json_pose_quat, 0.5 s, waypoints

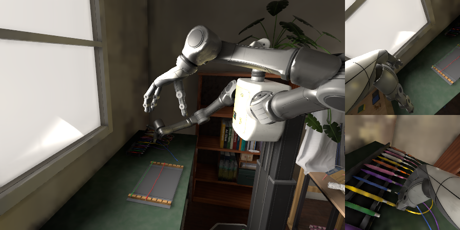R 630 -517 23, 26 -5 -97, -20 -98 0, 0, tips 18 42 122, 20 57 123, 7 48 69, -11 45 62. L 482 380 548, 0 0 -100, -94 34 0, 104, tips 9 10 133, 25 -112 135, 6 -113 135, -11 -113 131. Base. Camera 451 1007 718, 2 -96 -29, -100 -3 2
{"right": {"position": [0.630, -0.517, 0.023], "rotation": [0.014, 0.986, -0.100, 0.131], "gripper": 0.000, "thumb": [0.018, 0.042, 0.122], "index": [0.020, 0.057, 0.123], "middle": [0.007, 0.048, 0.069], "ring": [-0.011, 0.045, 0.062]}, "left": {"position": [0.482, 0.380, 0.548], "rotation": [0.001, -0.574, 0.819, 0.002], "gripper": 0.104, "thumb": [0.009, 0.010, 0.133], "index": [0.025, -0.112, 0.135], "middle": [0.006, -0.113, 0.135], "ring": [-0.011, -0.113, 0.131]}, "base": [0.000, 0.000, 0.000]}

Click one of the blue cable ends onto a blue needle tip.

{"right": {"position": [0.638, -0.519, 0.022], "rotation": [0.011, 0.989, -0.073, 0.131], "thumb": [0.016, 0.046, 0.121], "index": [0.020, 0.054, 0.122], "middle": [0.007, 0.048, 0.070]}}
